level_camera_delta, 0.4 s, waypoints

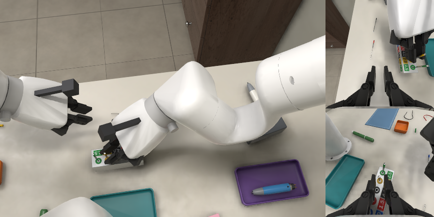R -110 693 210, -68 63 -36, -47 0 88, 18. L -189 668 294, 68 73 9, 12 0 -99, 18. Camera 768, 0 91 42, 100 0 0

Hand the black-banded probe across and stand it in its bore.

R516476503500500500500 L545488510500500500500
